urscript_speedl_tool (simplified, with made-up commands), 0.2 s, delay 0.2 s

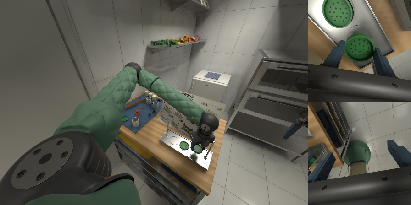R 564 342 218, 0 100 0, 74 0 -67, 110. L 253 564 347, 0 100 0, 100 0 7, 59. Base. Head 42 34. Camera 1541, 0 57 82, 100 1 0

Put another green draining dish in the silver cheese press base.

right: speedl(in_tool([-0.001, -0.002, -0.001, 0.00, 0.00, 0.00]), a=5)
right: rq_move(0)
left: speedl(in_tool([0.002, -0.002, 0.001, 0.00, 0.00, 0.00]), a=5)
left: rq_move(128)
set_base([0.000, 0.000, 0.00])
set_head([0.00, 0.00])
